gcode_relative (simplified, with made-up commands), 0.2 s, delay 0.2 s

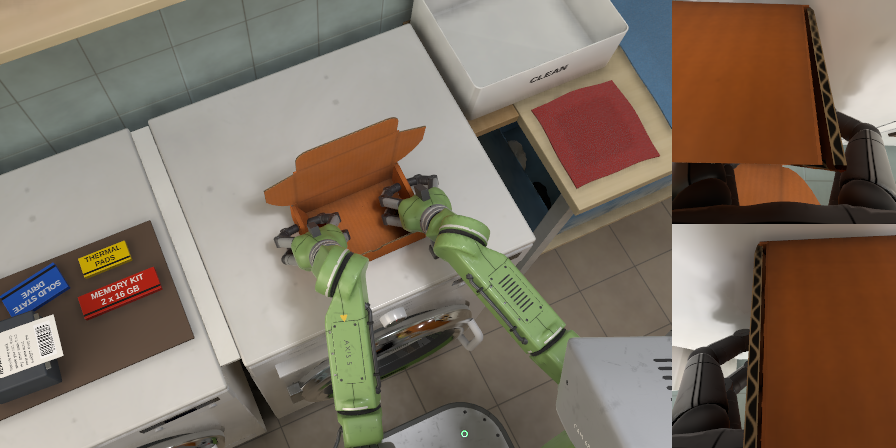R 583 -101 21, 73 1 -69, -1 100 1, 12, tips 19 -15 128, 18 13 127, -18 8 130, -18 -13 130. L 579 100 25, 64 0 -77, 0 100 0, 22, tips 18 17 128, 18 -21 127, -18 -14 129, -18 17 128. Base. Camera 117 247 1274, 34 -15 -93, -40 -91 0

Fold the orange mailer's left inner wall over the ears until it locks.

T1 G91 G1 X0.1 Y0.3 Z0.2 A0.0 B0.0 C0.0 S12.2
T2 G91 G1 X-0.1 Y0.6 Z0.7 A0.2 B-0.4 C0.0 S0.0
T2 M100 (index) 0.0 0.2 0.7
T2 M100 (middle) 0.0 1.1 -1.2
T2 M100 (ring) 0.0 -1.3 -1.2
